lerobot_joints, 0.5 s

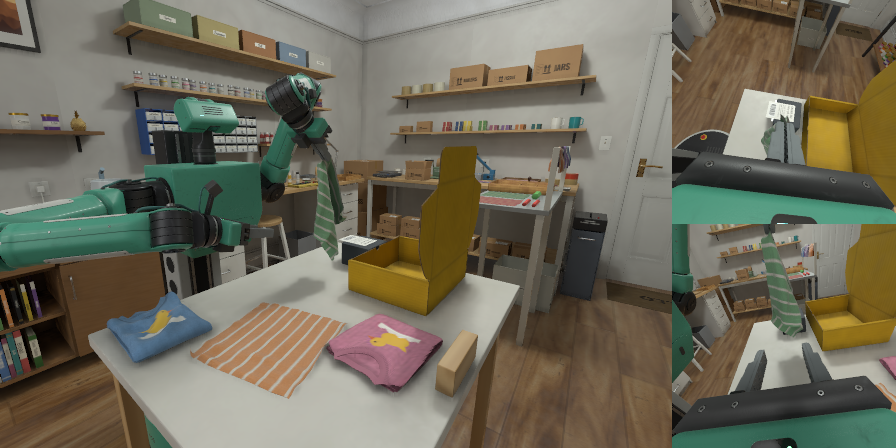R joints 87 66 -85 119 -23 40 -71, 495 -128 197, 1 98 -22, 100 0 1, 50. L joints 150 4 -126 88 127 -115 -38, 499 113 366, -1 72 -69, 100 0 -1, 2. Torso joints 474. Base. Camera 1094 -590 401, -60 76 -25, 78 62 0
{"right_j1.pos": 87.3, "right_j2.pos": 66.5, "right_j3.pos": -84.9, "right_j4.pos": 118.7, "right_j5.pos": -23.4, "right_j6.pos": 40.3, "right_j7.pos": -70.8, "right_grip.pos": 46, "left_j1.pos": 150.0, "left_j2.pos": 3.7, "left_j3.pos": -126.3, "left_j4.pos": 87.6, "left_j5.pos": 126.8, "left_j6.pos": -115.5, "left_j7.pos": -38.2, "left_grip.pos": 2, "t1.pos": 473.6, "forward.pos": 0.0, "left.pos": 0.0, "turn_left.pos": 0.0}

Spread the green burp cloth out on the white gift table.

{"right_j1.pos": 87.3, "right_j2.pos": 66.5, "right_j3.pos": -84.9, "right_j4.pos": 118.7, "right_j5.pos": -23.4, "right_j6.pos": 40.3, "right_j7.pos": -70.8, "right_grip.pos": 46, "left_j1.pos": 150.0, "left_j2.pos": 3.8, "left_j3.pos": -126.3, "left_j4.pos": 87.6, "left_j5.pos": 126.8, "left_j6.pos": -115.5, "left_j7.pos": -38.2, "left_grip.pos": 0, "t1.pos": 473.6, "forward.pos": -0.1, "left.pos": 0.1, "turn_left.pos": 0.0}
